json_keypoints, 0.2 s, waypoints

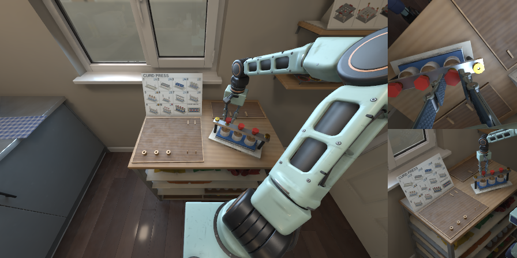R 515 -57 1057, 1 0 -100, 44 90 0, 31. Base. Camera -2 135 1563, 65 0 -76, 1 -100 0
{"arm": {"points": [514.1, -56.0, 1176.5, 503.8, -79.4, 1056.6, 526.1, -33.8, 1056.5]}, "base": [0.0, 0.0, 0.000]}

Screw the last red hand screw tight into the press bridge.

{"arm": {"points": [514.4, -56.9, 1176.1, 501.5, -71.5, 1056.0, 528.9, -41.9, 1056.2]}, "base": [0.6, 0.0, -0.001]}
